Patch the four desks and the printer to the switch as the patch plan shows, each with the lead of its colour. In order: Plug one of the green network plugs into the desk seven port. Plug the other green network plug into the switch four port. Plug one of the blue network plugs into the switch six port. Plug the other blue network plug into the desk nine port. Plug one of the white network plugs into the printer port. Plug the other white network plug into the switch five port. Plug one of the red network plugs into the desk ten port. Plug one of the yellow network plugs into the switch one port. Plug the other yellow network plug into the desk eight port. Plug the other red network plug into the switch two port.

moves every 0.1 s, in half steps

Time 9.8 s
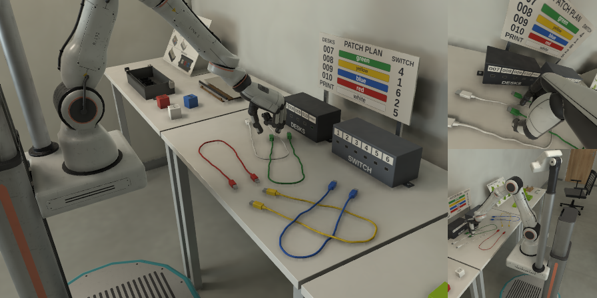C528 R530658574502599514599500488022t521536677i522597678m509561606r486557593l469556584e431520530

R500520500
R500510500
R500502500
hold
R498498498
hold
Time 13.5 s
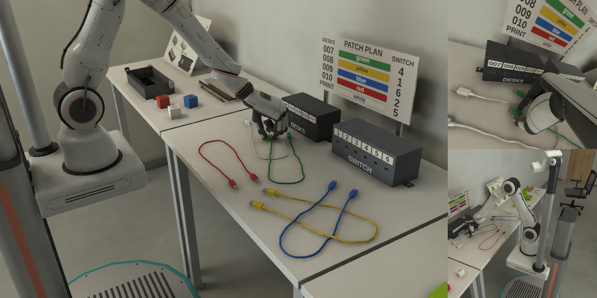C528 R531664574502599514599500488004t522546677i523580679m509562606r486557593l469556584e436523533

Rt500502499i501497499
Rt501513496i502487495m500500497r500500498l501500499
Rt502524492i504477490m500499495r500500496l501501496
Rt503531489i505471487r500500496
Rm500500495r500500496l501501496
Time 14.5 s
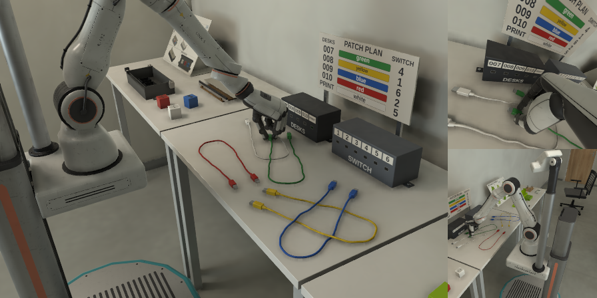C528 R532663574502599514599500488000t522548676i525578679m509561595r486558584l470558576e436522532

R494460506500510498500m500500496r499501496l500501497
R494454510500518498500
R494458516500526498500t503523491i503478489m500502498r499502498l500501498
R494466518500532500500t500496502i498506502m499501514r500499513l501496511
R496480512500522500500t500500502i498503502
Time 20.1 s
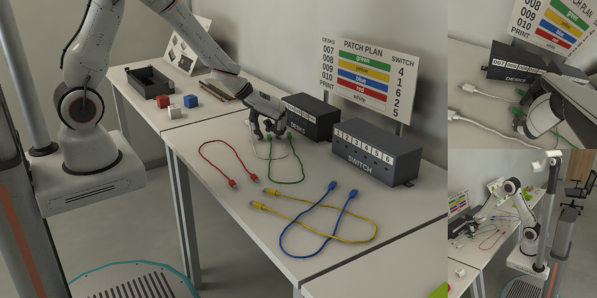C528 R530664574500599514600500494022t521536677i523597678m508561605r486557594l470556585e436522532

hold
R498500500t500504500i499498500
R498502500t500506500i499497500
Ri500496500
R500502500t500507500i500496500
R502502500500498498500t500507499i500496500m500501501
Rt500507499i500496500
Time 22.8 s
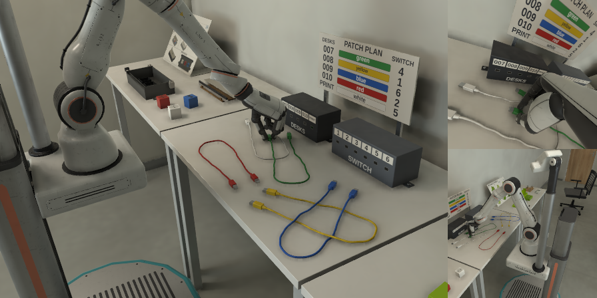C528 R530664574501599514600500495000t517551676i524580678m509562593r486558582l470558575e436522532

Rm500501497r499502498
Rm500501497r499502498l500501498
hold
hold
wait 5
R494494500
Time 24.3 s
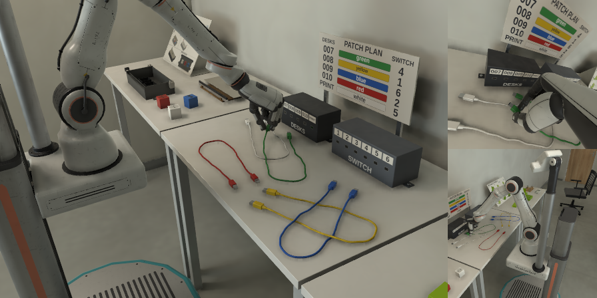C528 R529655577504599515598499482001t528550677i523580678m509564589r486561579l469559572e430519531

R494468526500538500500t500529489i505472488
R494478526498538502500
R494486526498538502500i502471487
R496490526500538502500i498470486
R498492528500538502500
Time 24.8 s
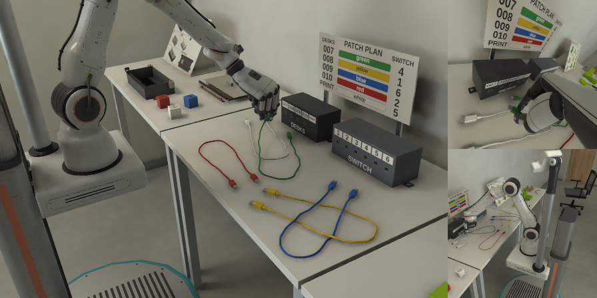C528 R529649584509599512586499449000t523550676i523580678m509564589r486561579l469559572e429521538

R498496528498538500500i505472488
R500498528498538500500
R502500528500538500500i501471487
R506504530500538498500i494470486
R510508530498538498500t509527490i494470485
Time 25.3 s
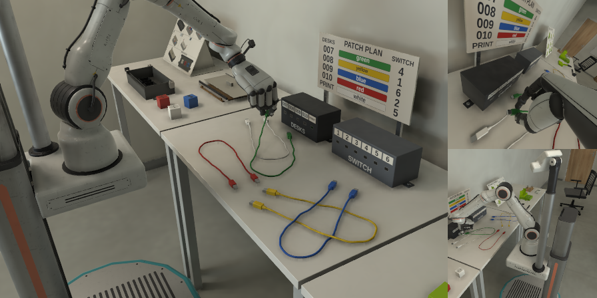C528 R529649591514599508562498421000t520552676i529580678m509564589r486561579l469559572e435528549

R514512528498536500500i499471486
R518516526500530500500i504472487
R522516522500518500500
R524514520500508498500t503529489i501471487
R516506510i493471486
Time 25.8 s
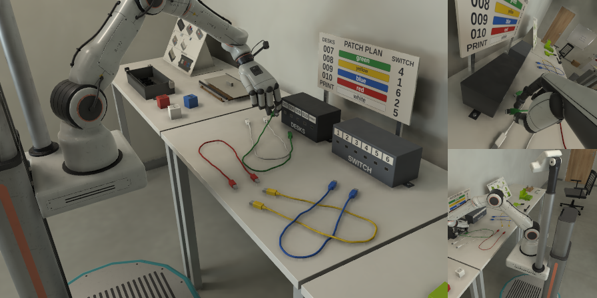C528 R535653598515599503542496409000t522551676i534578678m509564589r486561579l469559572e443540560

R504500502
Rt508526490i503475489
Rt506519494i503482493m500500499r499501499
Rt503513496i502488496
hold
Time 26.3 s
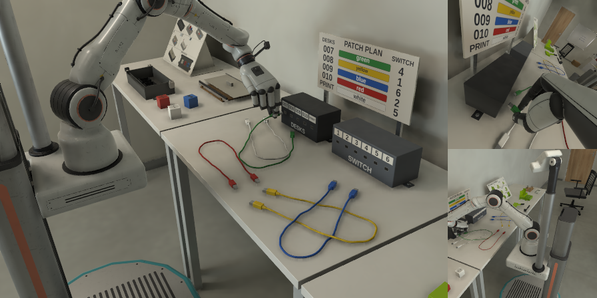C528 R535653599516599503542496410001t526549677i523580678m509564588r485561579l469559572e443541560

R500498498t500513496
hold
hold
hold
Rt499513496i502487495m500500501
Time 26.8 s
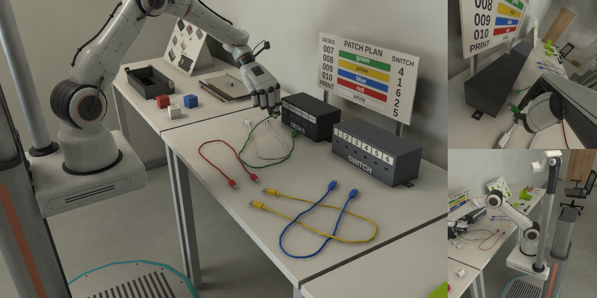C528 R536653599516599503542496410002t525549677i523580678m509564588r485561579l469560572e443541560

hold
hold
hold
hold
hold
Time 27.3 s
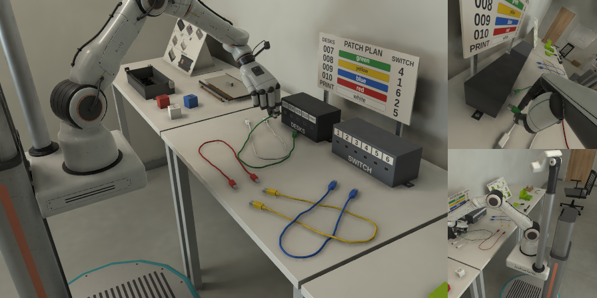C528 R536653599516599503542496410002t523549677i523580678m510564589r485561579l469560572e443541560

Rt499513496i502486495r500501500
hold
hold
hold
hold
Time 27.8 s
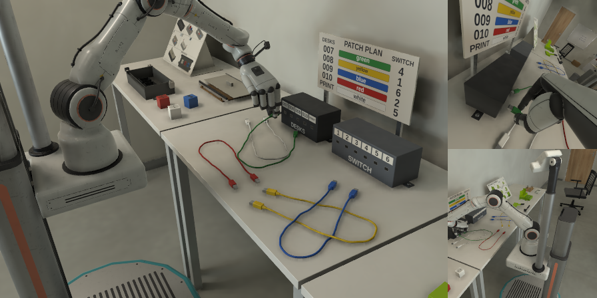C528 R536653599516599503542496410002t522549676i523580678m510564589r486562579l469560572e443541560

hold
hold
hold
R502498498500500502500
R506498498500498502500
R510498498500496502500
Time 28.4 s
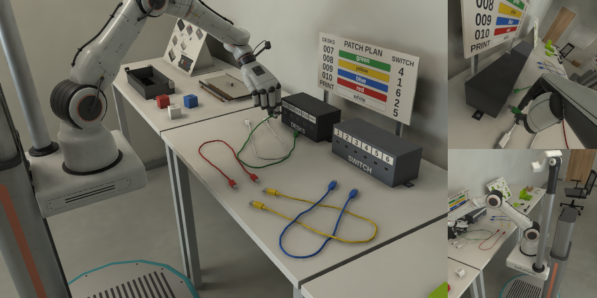C528 R536653599515599503543497410002t521549676i523580678m510564589r486562579l469560572e444541560

R510496498500496504500t500513497i503485495
R510496500
R510496500500498502500
R508498500
R506498500
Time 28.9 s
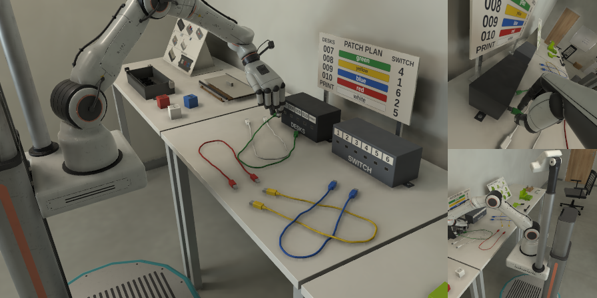C528 R539653600512599503545497411002t520549677i524579678m509564589r486562579l469560572e445543560

R506498502
R506498502
R506498500
R506498502t502515496
R508496504t503518494i502482493
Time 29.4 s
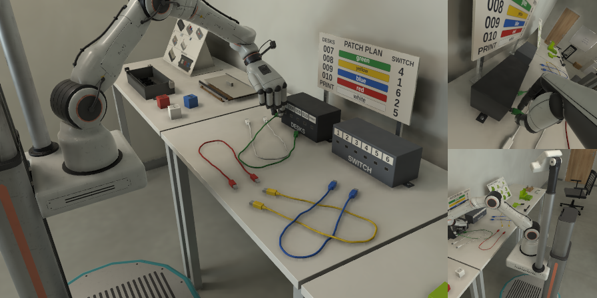C528 R540653600512599503545497411001t518549677i524580678m509564589r486562579l469560572e446544561

R508496504t505521493i503479492
R506498502t507523492i504476490
R498498498t509525491i505473488
hold
hold
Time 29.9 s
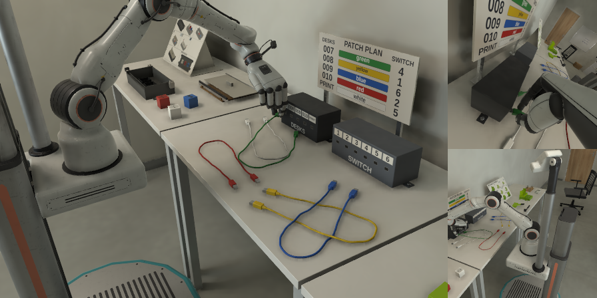C528 R541653600512599503545497411000t517550676i524579678m509564589r486562579l469560572e446544561

Ri504474489
hold
hold
Rt509529490i505472488
R500498500
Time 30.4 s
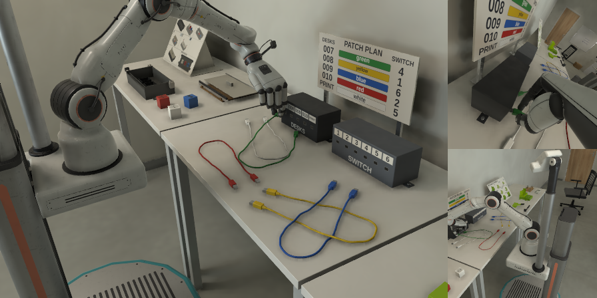C528 R541653600512599503545497411000t517550676i524579678m509564589r486562579l469560572e446544561

R502498502
R504498504t508527490i502470486
R504500504
hold
R502496502t511527490i505471487
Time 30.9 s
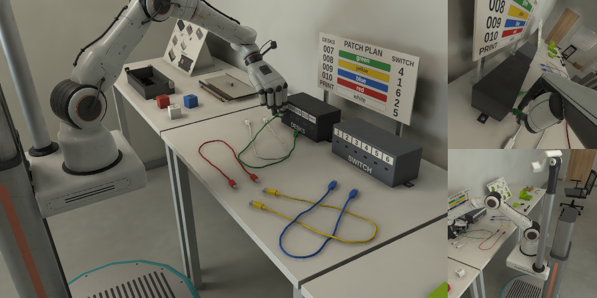C528 R541654600512599503545497411000t516551676i523580678m509564589r486562579l469560572e447545561

R502492502
R502492502
hold
hold
R504498504
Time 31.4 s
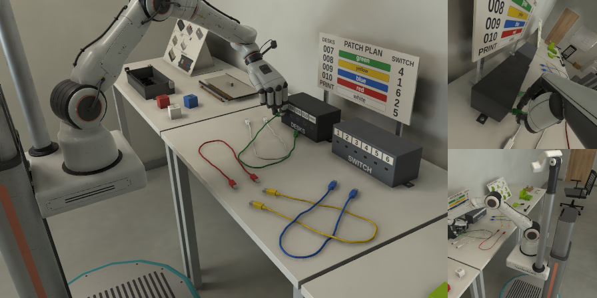C528 R541653600512599503545497411000t517552676i526580678m509564589r486562579l469560572e447545561

Rt511526490i502470486
R506498506
hold
Rt513527490i504471487
hold
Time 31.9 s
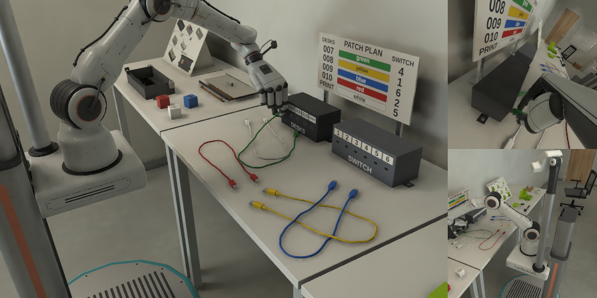C528 R541653600512599503545497411000t516551676i523580678m509564589r486562579l469560572e447545561

hold
hold
R502498504494500496500
R498498504488500494500t514528490i505472488
R498498506486500492500
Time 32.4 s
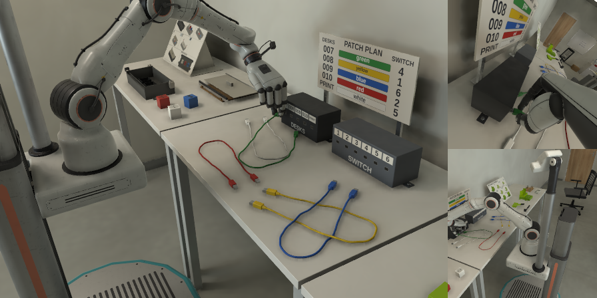C528 R541653600513599498545492411000t518551676i525580678m509564589r486562579l469560572e447546563

R502496506490500492500t513527490i504470487
R502498504500500498500i497468485
R504498500512500504500t514525491i498469485
R504496492520500508500t515527490i504471487
R504496490522498510500
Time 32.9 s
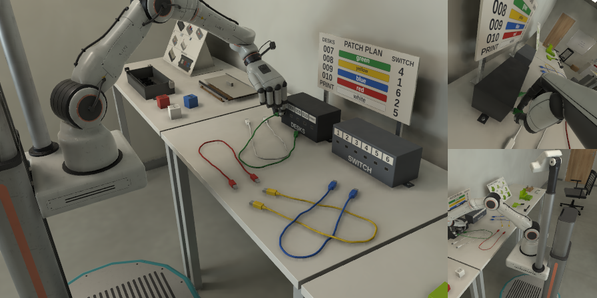C528 R541653601513599501545495411000t522550676i525579678m509564589r486562579l469560572e447546562

R506496492520500510500
R506496494518500508500
R504496498506500502500t508529489
R502496502494500496500
R502498506488500494500
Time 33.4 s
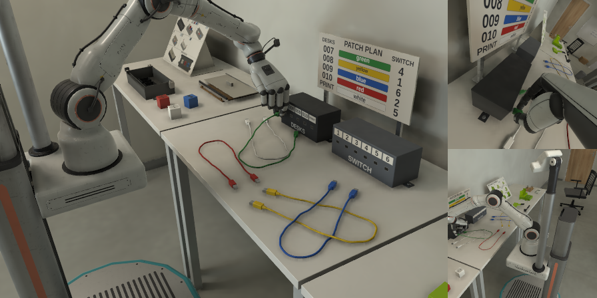C528 R541653600508599509545505411000t522550676i526579678m509564589r486562579l469560572e447543559

R502496506488500492500
R502496506492500494500
hold
hold
R504498502
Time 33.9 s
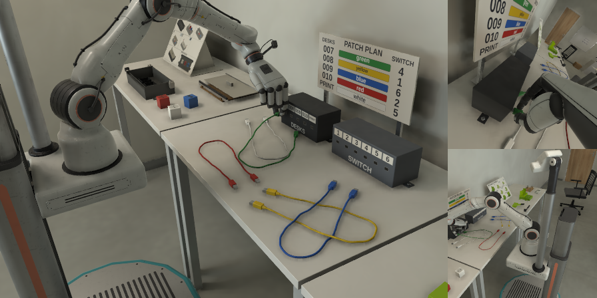C528 R541653600511599503545498411000t522550676i526579678m509564589r486562579l469560572e447545561

R502498502
R498498500
R494498498
R490498494
R488498492
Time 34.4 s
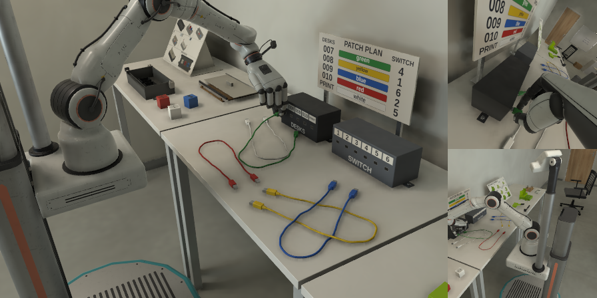C528 R540653600512599503545498411001t524550677i526579678m509564589r486562579l469560572e446544561

R486496492t507522492i501477490m500500499
R486496492t504515495i499485494m500500498r500500499
Rt502513496i500487495m500500499
Rt500514496i501488496
Ri502488496
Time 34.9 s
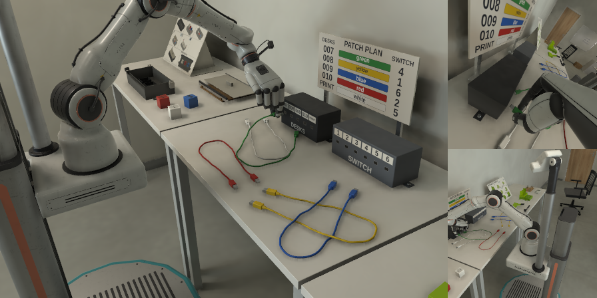C528 R538653599512599504545498411002t525548677i523579678m510564588r486562579l469559572e445542560

hold
hold
Rt500514496m500500501
R500498498500498500500
R502500500500494500500
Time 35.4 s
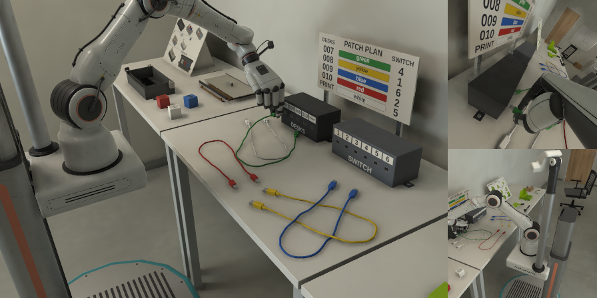C528 R538653599512599503546498411002t524549677i523580678m510564589r486562579l469559572e445542560

R504500500498490498500
R506498500498490498500t500514496i502487495r500500501
R506498502500492498500t500515496i503485495
R508496502t499514496i502486495
R506498500t500514496
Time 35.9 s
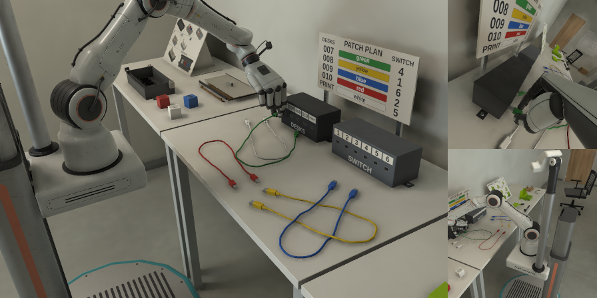C528 R540653600512599503552496415002t522549677i523580678m510564589r486561580l469559572e445542560

R506498500
R506498502
R506498502
R504498500
R506498502
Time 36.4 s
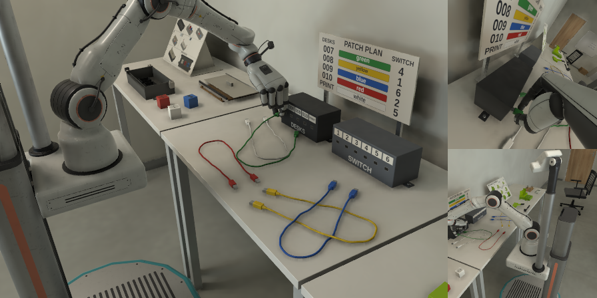C528 R541653601512599503552496415002t520549677i523580678m510564589r486561580l469559572e446543560

R506498502t503515496i503485495
Rt503518495i503482493
R498498498t505522493i504477491
hold
hold
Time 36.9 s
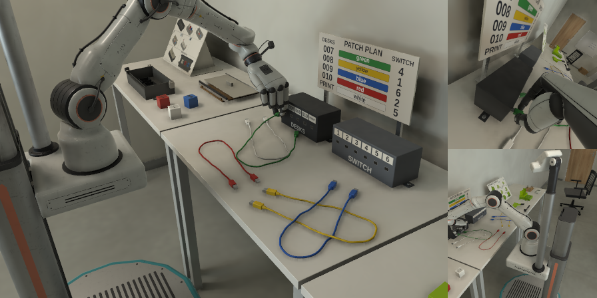C528 R542653600513599503552496415001t520549677i523579678m510564589r486561580l469559572e446543560

R500498500i504478491
hold
hold
R500500500t504525491i504475489
Rt504528490i505472488
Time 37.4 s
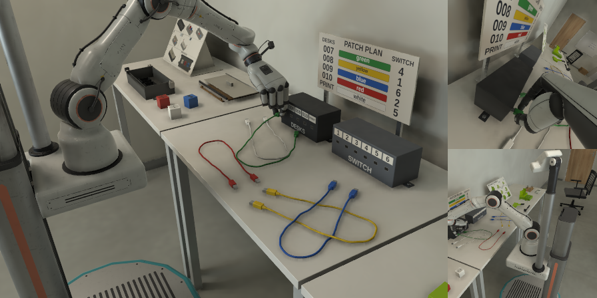C528 R542653601513599503552496415001t520550677i523579678m510564589r486561580l469559572e446543560

R500502500t505529489i506471487
hold
R502498500i504471487
hold
R500494500
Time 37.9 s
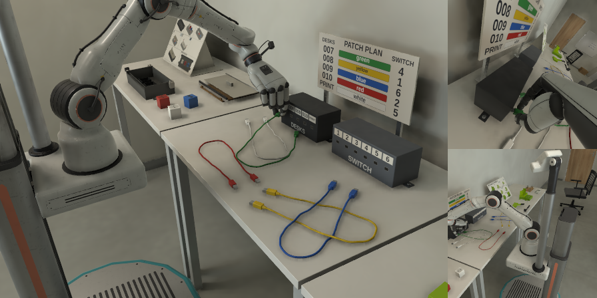C528 R542653600513599503552496414000t519550676i525579678m510564589r486561580l469559572e446543560

R500494500
hold
R502498502
R502500502
R504500502
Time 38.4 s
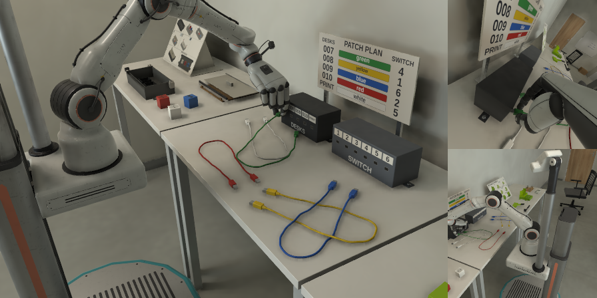C528 R542653600512599503552496414000t518551676i526579678m510564589r486561580l469559572e446543560

hold
Rt508527490
hold
hold
R498498504494500498500
R494498504488500494500t510527490
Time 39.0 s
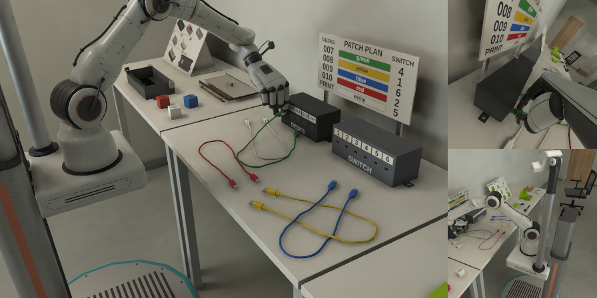C528 R542653600513599500551493414000t518551676i526579678m510564589r486561580l469559572e446544561

R494500506486500492500
R498498504488500492500
R500498502500500498500
R502498498514500506500
R506498494520500510500
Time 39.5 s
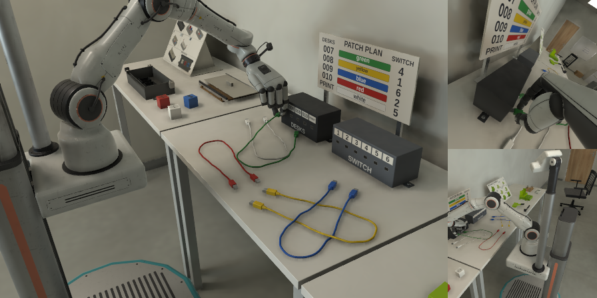C528 R542653601514599500551493414000t519551676i526579678m510564589r486561580l469559572e446545562

R506496494520498510500
R504498494520498508500
R504498496518500508500
R504496498506500504500
R502496504494500496500t510528490
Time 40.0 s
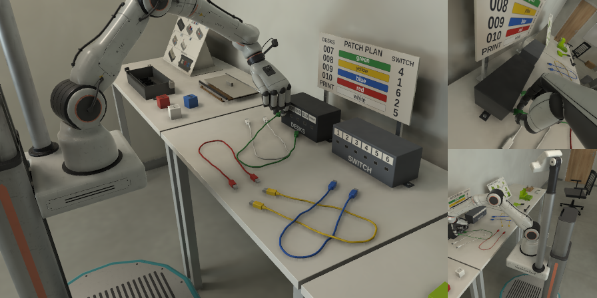C528 R542653600508599511552505414000t519551676i526579678m510564589r486561580l469559572e446541557

R500498506488500492500
R502498508488500492500
R502498506492500496500
hold
hold
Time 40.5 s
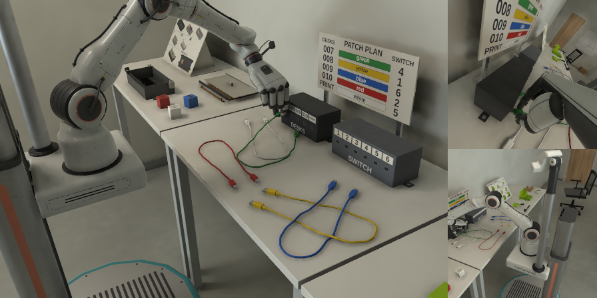C528 R542653600512599503551497414000t519551676i526579678m510564589r486561580l469559572e446544560

hold
R498498500
R494498498t512528490
R490498496
R488498494
R486496492t506522492i501477490m500500499r499500499
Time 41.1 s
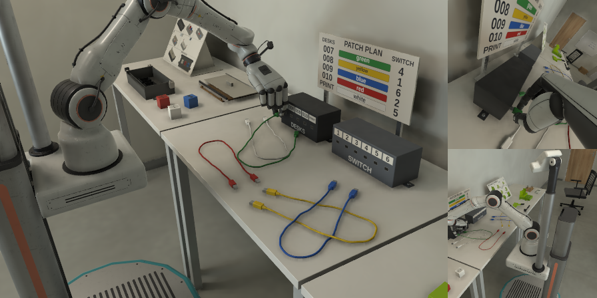C528 R540653600512599504552497414001t525550677i526579678m510564589r486561580l469559572e445542560

R488496490t503515496i499484494r499501498
R492496494t501513496i500487495
Ri502488496r500500499
Rt500514496
hold
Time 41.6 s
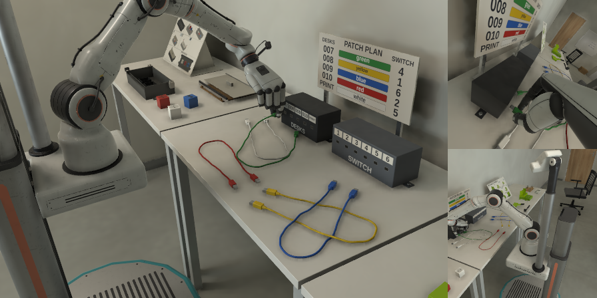C528 R539653599512599504552497414002t525549677i523580678m510564588r485561579l469559572e444541559

hold
hold
R502498498
R506498500500496500500
R508498500t499514496i502487495m500500501r500500501
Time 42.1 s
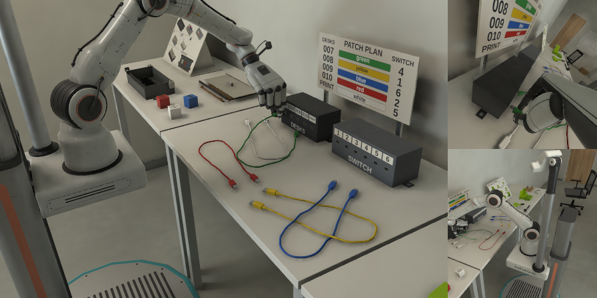C528 R539653600512599504553497415002t524549677i523580678m510564588r485561579l469559572e444541559

R506498500500498498500
R506498502
R506498502
R506498502
R506498500
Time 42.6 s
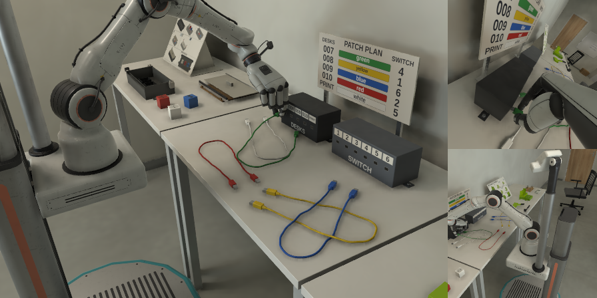C528 R541653600513599504553496415002t521549677i523580678m510564589r486561580l469559572e445542560

R506498502
R506498502
R506498502t503516495i503483494r500500499
Rt504519494i503480493
R498498498t505522493i504477491
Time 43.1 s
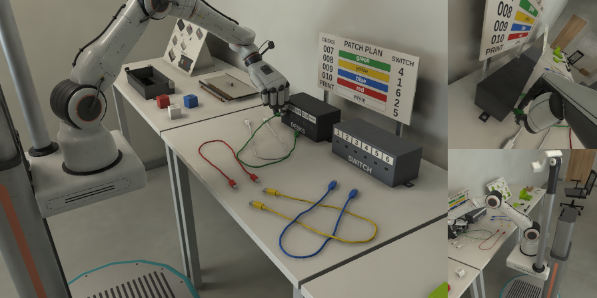C528 R542653600512599503553496415001t519550677i523580678m510564589r486561579l469559572e446543560

Rt505523492i504476490
hold
R500498500
hold
hold
Rt505526491i505474489
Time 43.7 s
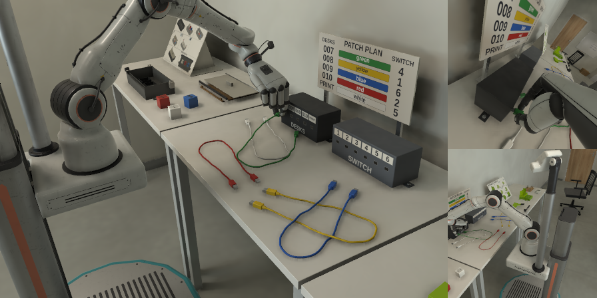C528 R542653600513599504553496415001t520550676i523579678m510564589r486561579l469559572e446543560

R500500502t505529489i505471487
hold
R500500502t505528490
hold
R500496504
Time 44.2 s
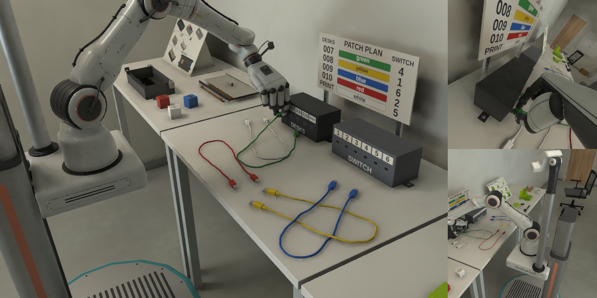C528 R542654600513599503553496415000t519552676i529579678m510564589r486561579l469559572e446543560

R500492504
Rt507526490
hold
R500498504t508526491i499470486
R502498504
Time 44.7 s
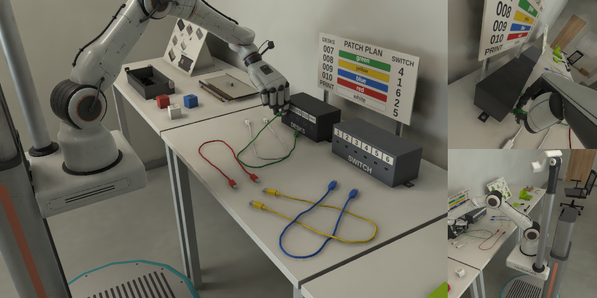C528 R542653600512599503553496415000t519551676i528580678m510564589r486561579l469559572e446543560

R504498506
R504498504t510527490i501470486
hold
hold
Ri505472488
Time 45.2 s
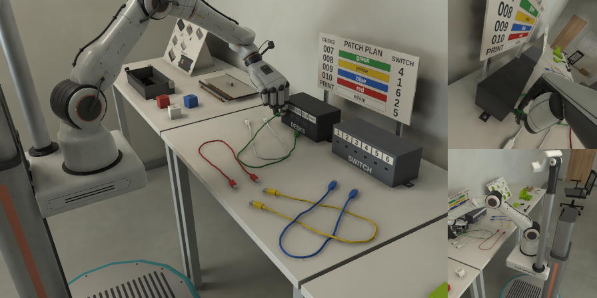C528 R542653601512599503553496415000t518550676i523579678m510564589r486561579l469559572e446543560

hold
R502498502500500498500
R500498506494500496500i501470486
R496498508488500494500
R496498506486500492500
